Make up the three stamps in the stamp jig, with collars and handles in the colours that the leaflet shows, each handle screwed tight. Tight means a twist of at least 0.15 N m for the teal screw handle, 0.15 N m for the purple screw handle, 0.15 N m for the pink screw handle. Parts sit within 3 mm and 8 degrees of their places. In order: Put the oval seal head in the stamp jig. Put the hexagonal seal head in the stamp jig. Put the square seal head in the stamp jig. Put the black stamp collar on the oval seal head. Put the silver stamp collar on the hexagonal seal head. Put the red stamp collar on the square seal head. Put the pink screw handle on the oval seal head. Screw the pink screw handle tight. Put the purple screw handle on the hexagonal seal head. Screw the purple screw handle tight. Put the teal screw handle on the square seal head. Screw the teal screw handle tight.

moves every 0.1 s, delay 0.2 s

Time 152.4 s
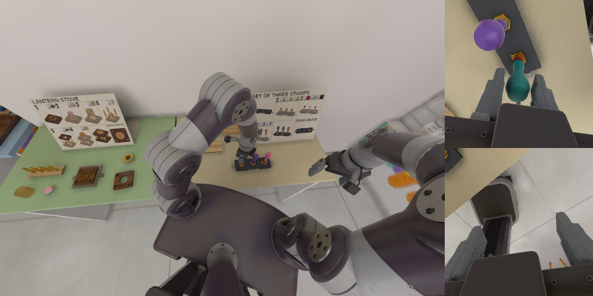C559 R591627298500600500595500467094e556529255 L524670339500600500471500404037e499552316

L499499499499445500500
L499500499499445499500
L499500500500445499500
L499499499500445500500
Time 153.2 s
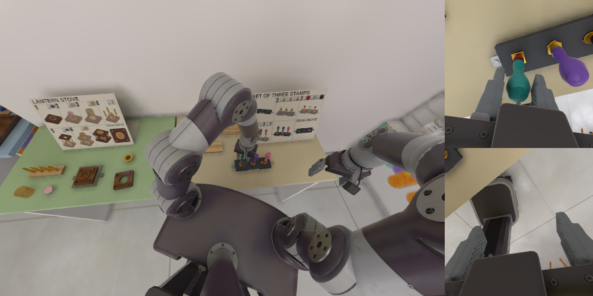C559 R591627298500600500595500467094e556529255 L524670339500600500598500483037e499552316

L499500499500496500500
L499500499500519500500
L499500499500538500500
L499500500500550500493
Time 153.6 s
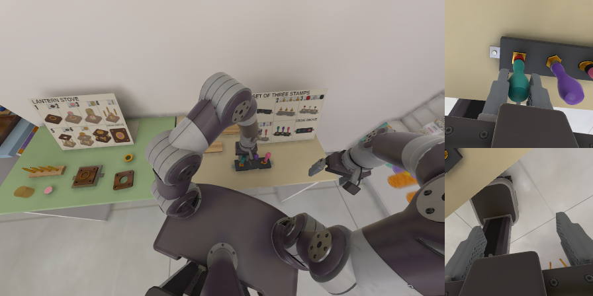C559 R591627298500600500595500467094e556529255 L524670339500600500600500499027e500552316

L499500500501555500504
L499500499501555500500
L499500499501555500500
L499500500500556501500
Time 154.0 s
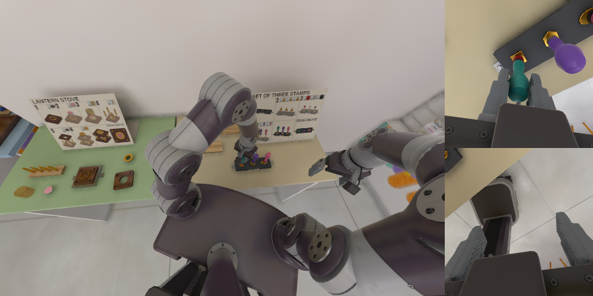C559 R591627298500600500595500467094e556529255 L524670339500600500565500424027e499552316

L499500500500556501500
L499500500501555500500
L499500499501555500500
L499500500501555500500
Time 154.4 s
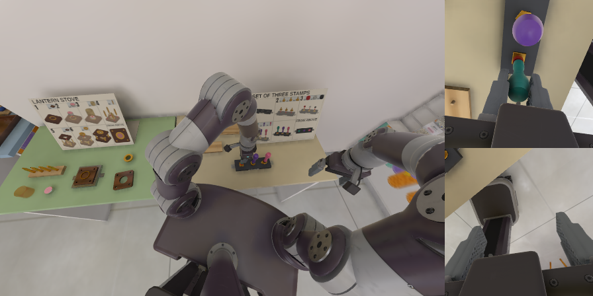C559 R591627298500600500595500467094e556529255 L524670339500600499485499401027e499552316

L499500500501555500500
L499500500501555500500
L499500500501556500500
L500500500501556500500
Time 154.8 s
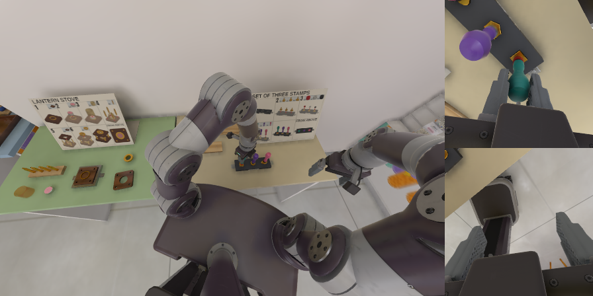C559 R591627298500600500595500467094e556529255 L523670339500600500422500437027e499552316

L500500500500555500500
L500500499500553500514
L499500499501543499510
L499500500501531499500
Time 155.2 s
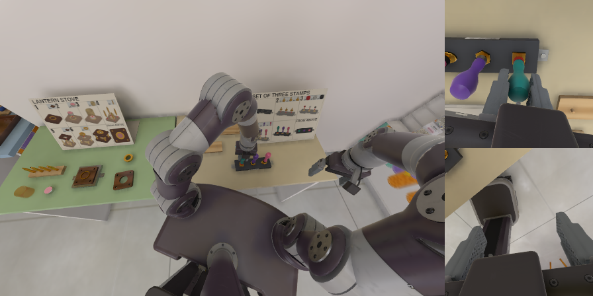C559 R591627298500600500595500467094e556529255 L524670339499600500401499517028e500552316

L499499500500517500500
hold
hold
hold
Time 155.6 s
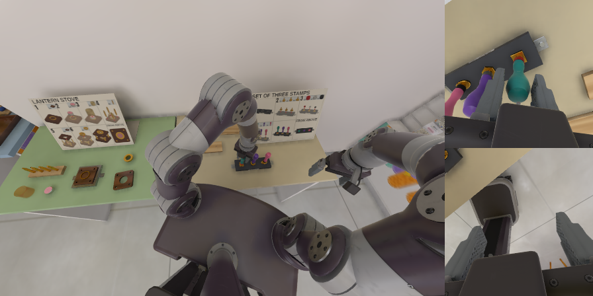C559 R591627298500600500595500467094e556529255 L524670339500600500416500554037e500552316

hold
L500499499500488499500
L500499499500473499500
L499499500500459500500
L499500500499448500500
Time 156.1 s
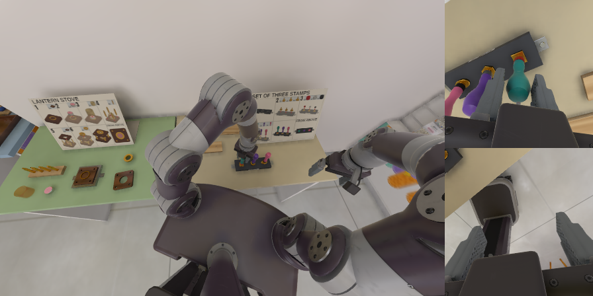C559 R591627298500600500595500467094e556529255 L524670339500600500409500542037e499552316

L499500499499443499500
L499499499500442500500
L499499500500442500500
L500499500499442500500
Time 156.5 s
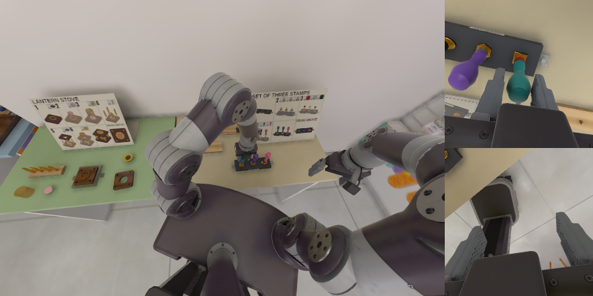C559 R591627298500600500595500467094e556529255 L524670339501600500407500464037e499552316

L499499499499442500500
L499500499500442500500
L499500499500442499500
L499499499499442499500
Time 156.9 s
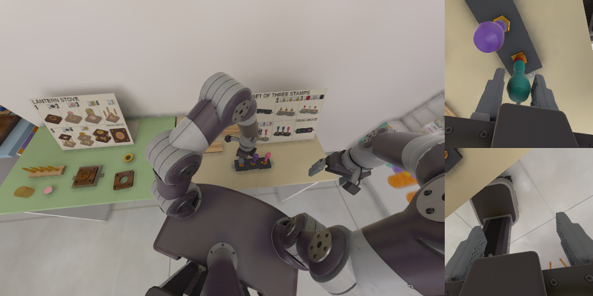C559 R591627298500600500595500467094e556529255 L524670339500600500469500405037e500552316

L499499500499442500500
L500499500499442500500
L500499499499442499500
L499500499500442499500
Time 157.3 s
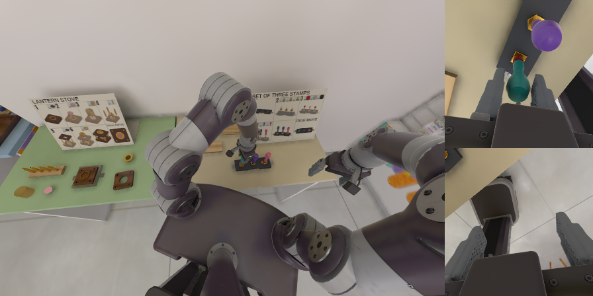C559 R591627298500600500595500467094e556529255 L524670339500600500554500416037e500552316

L499500500500442500500
L499499500499442500500
L499499499499442499500
L499500499499442499500
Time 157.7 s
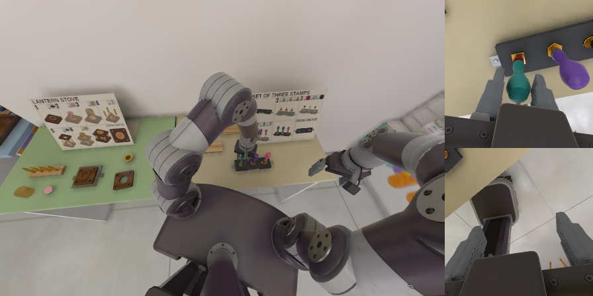C559 R591627298500600500595500467094e556529255 L524670339500600500598500479037e500552316

L499499499499442500500
L499499500500442500500
L500500500500442500500
L500500499499442499500
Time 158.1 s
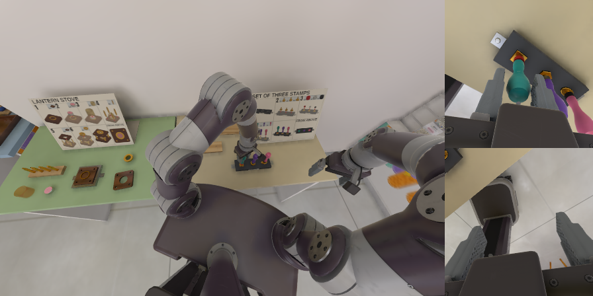C559 R591627298500600500595500467094e556529255 L524670339500600500578500563037e500552316

L499499499500442499500
L498499499500444500500
L499499499499455500500
L500499500500470500484
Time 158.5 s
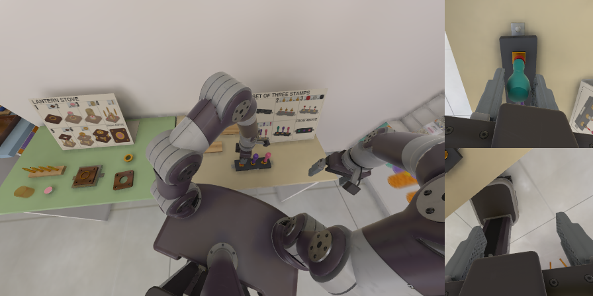C559 R591627298500600500595500467094e556529255 L524670339500600500489500599037e500552316

L499500500500495500500
L499500499500520500500
L499500499501540500500
L499500499501553500500
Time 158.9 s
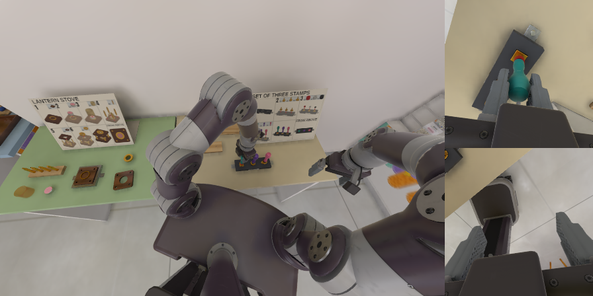C559 R591627298500600500595500467094e556529255 L524670340500600500458500591027e500552316

L499500499500557500493
L499500500500558500504
L499500500501558500500
L499500500501558500500
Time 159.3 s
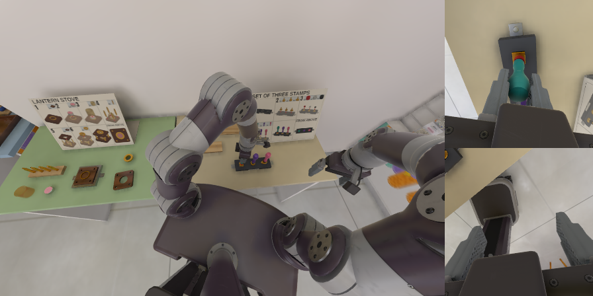C559 R591627298500600500595500467094e556529255 L524670339501600500540500592027e500552316

L500500500501558500500
L500500500501558500500
L500500500501558500500
L500500500501558500500
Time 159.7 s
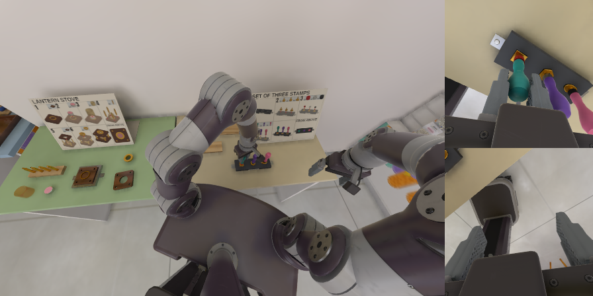C559 R591627299500600500595500467094e556529255 L524670339501600500593500537027e500552316

L500500500501558500500
L499500500501558500500
L499500500501558500500
L499500500501558500500
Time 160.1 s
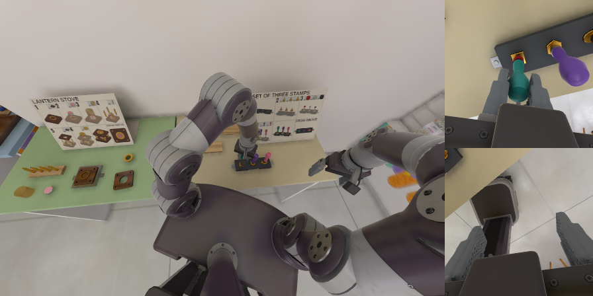C559 R591627298500600500595500467094e556529255 L524670339500600500587500451027e500552316

L499500500501558501500
L499500500501558501500
L499500500501559500500
L499500500501558500500
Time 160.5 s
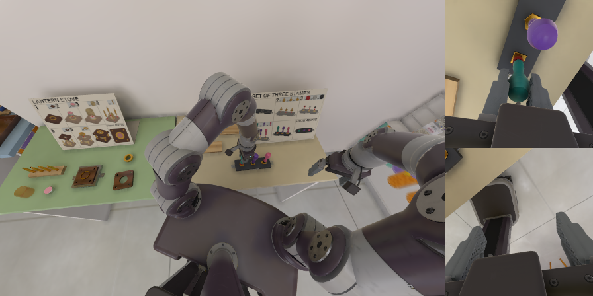C559 R591627298500600500595500467094e556529255 L524670339500600499506499400027e500552316

L500500500502558500500
L500500500502558500500
L500500500501558499500
L500500500501558499500
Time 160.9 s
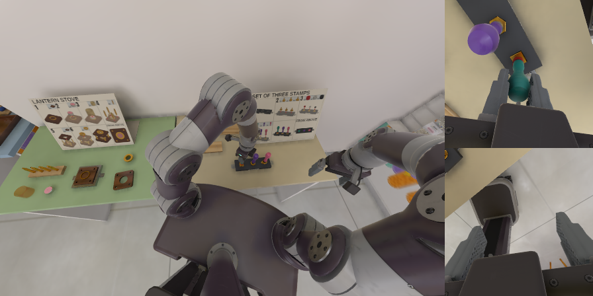C559 R591627298500600500595500467094e556529255 L524670339500600500426499433027e500552316

L500500500501558499500
L500500500501556499500
L500500500501546499500
L500500499500533500500
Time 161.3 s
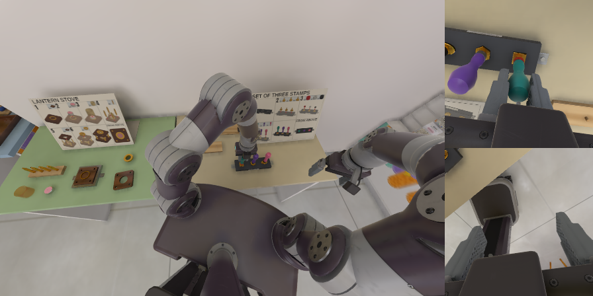C559 R591627298500600500595500467094e556529255 L524670339500600500400500504027e500552316

L499500499500517500500
hold
hold
L499500499500488500515
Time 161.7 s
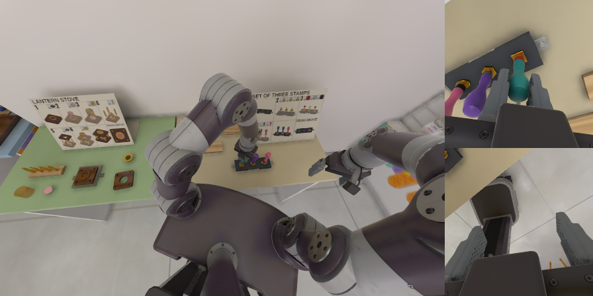C559 R591627298500600500595500467094e556529255 L524671339500600500416500554027e499552316

L499500499500473500510
L500500499499459499500
L500499500499448499500
L499499500500443500500
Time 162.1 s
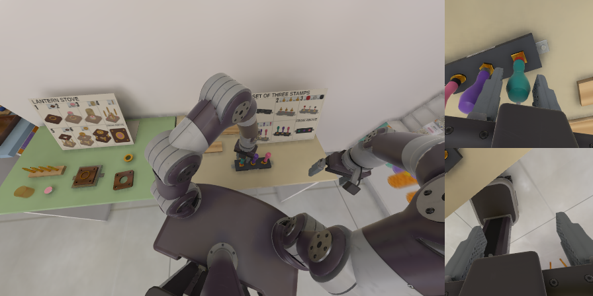C559 R591627298500600500595500467094e556529255 L524671339500600500407500536037e500552316

L499499499500442500500
L499499499499442500500
L499499500499442500500
L499500500499442500500
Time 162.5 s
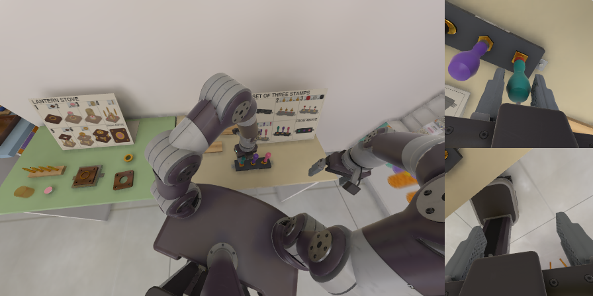C559 R591627298500600500595500467094e556529255 L524671339500600500417500445037e500552316

L499500499500442499500
L499499499500442499500
L500499499499442500500
L500499500499442500500
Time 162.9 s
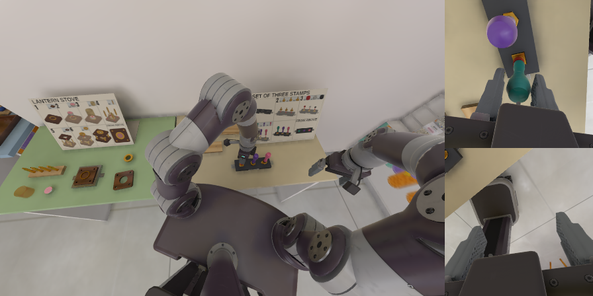C559 R591627298500600500595500467094e556529255 L524671339500600500480500402037e499552316

L499499500499442500500
L499499499499442499500
L499500499500442499500
L499500500500442500500
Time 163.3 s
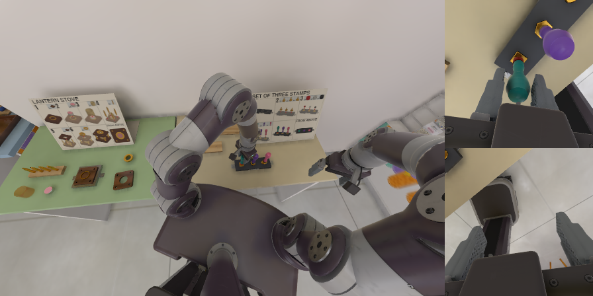C559 R591627298500600500595500467094e556529255 L524671339500600500572500430037e499552316

L500499500499442500500
L500499499499442499500
L499499499499442499500
L499499499499442500500
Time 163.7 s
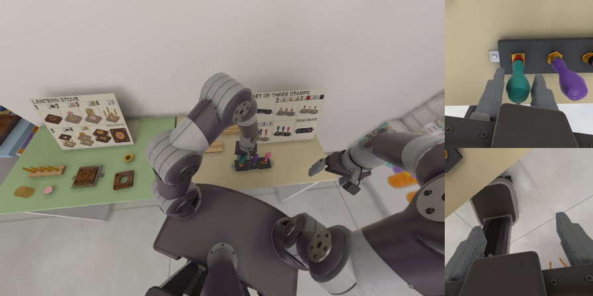C559 R591627298500600500595500467094e556529255 L524671340500600500599500512037e500552316

L499500500500442500500
L499500500500442500500
L499499499500442499500
L499499499500442499500
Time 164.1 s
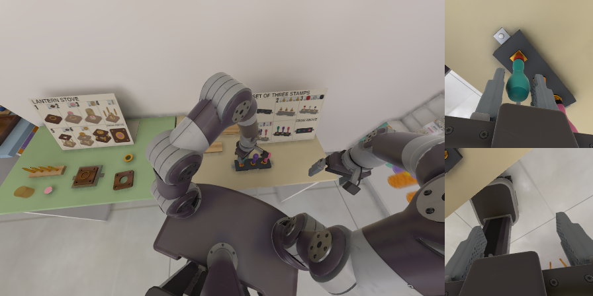C559 R591627298500600500595500467094e556529255 L524671340500600500562500578037e500552316

L499499499499444500500
L500499500499454500500
L500500500500470500484
L499500499500495500500
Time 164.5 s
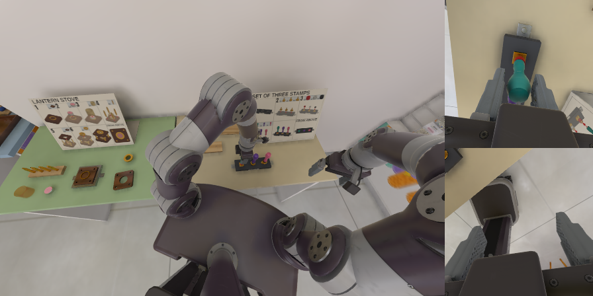C559 R591627298500600500595500467094e556529255 L524671339500600500479500598037e500552316

L499500499501520500500
L499500499501540500500
L499500500500553500493
L499500500500558500504
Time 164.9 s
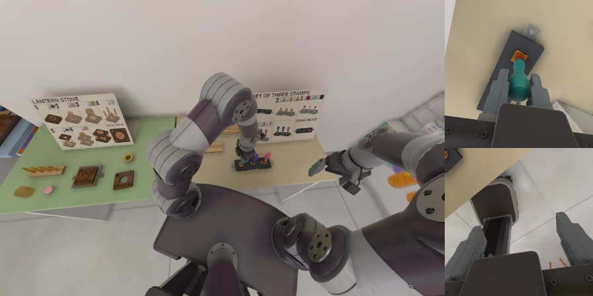C559 R591627298500600500595500467094e556529255 L524671339500600500468500595027e500552316

L499500500501558500500
L499500500502558500500
L499500500501558500500
L499500500501558500500
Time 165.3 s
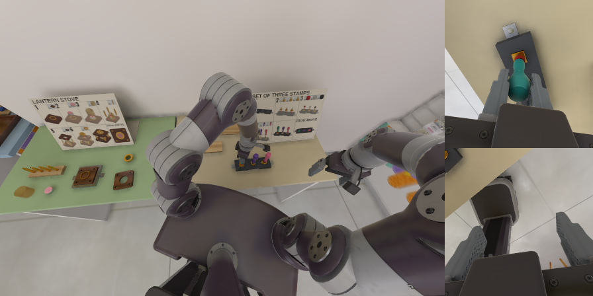C559 R591627299500600500595500467094e556529255 L524671339500600500559500581027e500552316

L499500500501558500500
L500500500501558500500
L500500500501558500500
L500500500501558500500
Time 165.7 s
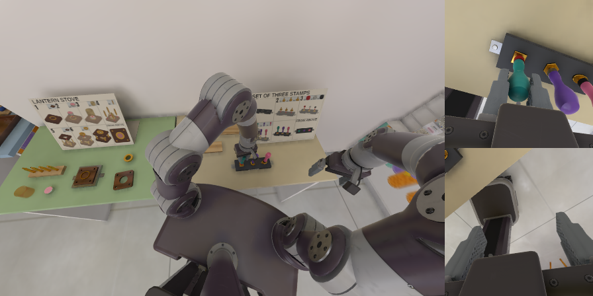C559 R591627298500600500595500467094e556529255 L524671339500600500599500516027e500552316

L500500500500558500500
L500500500500558500500
L499500500501558500500
L499500499501558500500
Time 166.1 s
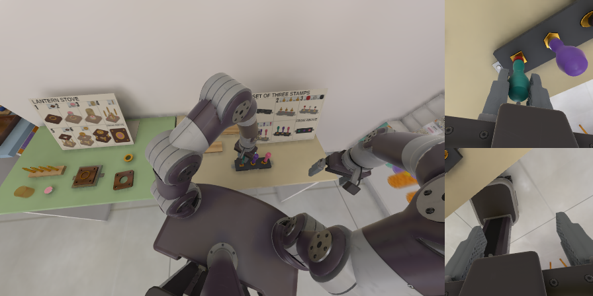C559 R591627298500600500595500467094e556529255 L524671339500600500574500433027e500552316

L499500500501558500500
L499500500501558500500
L499500500502558500500
L499500500502559500500
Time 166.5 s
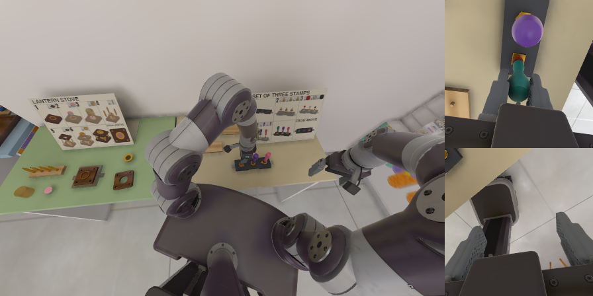C559 R591627299500600500595500467094e556529255 L524671339501600499484499401027e499552316

L500500500501558500500
L500500500501558500500
L500500500502558500500
L500500500502558499500
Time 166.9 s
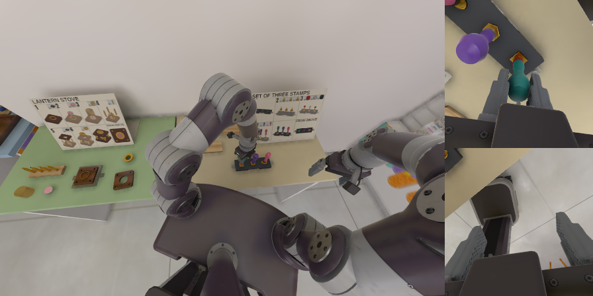C559 R591627299500600500595500467094e556529255 L524671339500600499419500441027e500552316

L500500500501556499500
L500500500500546499500
L500500499500533500500
L499500499500517500500
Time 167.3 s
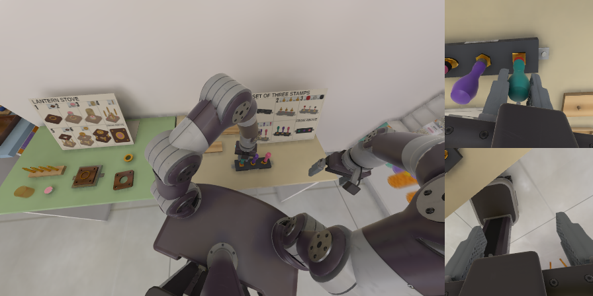C559 R591627298500600500595500467094e556529255 L524671340500600500406500533027e500552316

hold
hold
L499500499500488500515
L499500499500473499510
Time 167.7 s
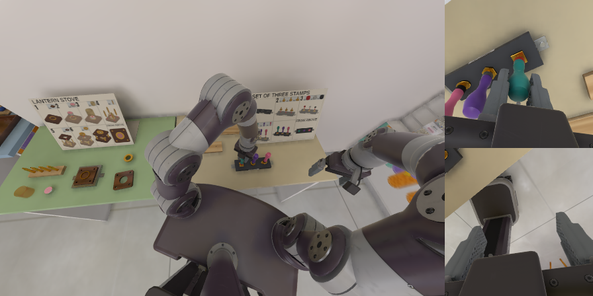C559 R591627298500600500595500467094e556529255 L524671339500600500416500554027e500552316

L500500500500459499500
L500499500499448500500
L499499499499443500500
L499499499499442500500
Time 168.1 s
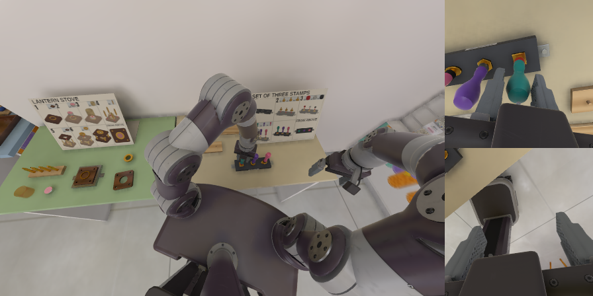C559 R591627298500600500595500467094e556529255 L524671339500600500400500508037e500552316

L499499500500442500500
L499499500500442500500
L499499499499442499500
L499500499499442499500
